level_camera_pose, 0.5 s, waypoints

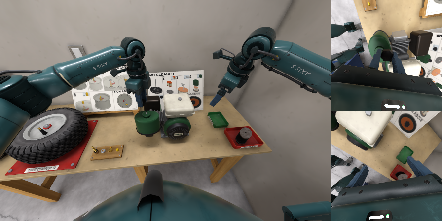R 223 260 396, -8 94 32, 57 -22 80, 110. L -104 298 392, 0 100 2, 26 -2 96, 31. Base. Head -5 42. Camera 590, 0 67 74, 100 0 0
R556565349492594532557478580110 L474574348500600502526498596031 B500500500 E500500

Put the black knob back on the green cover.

R556565349492594532556478580110 L478578341500600501515499599000
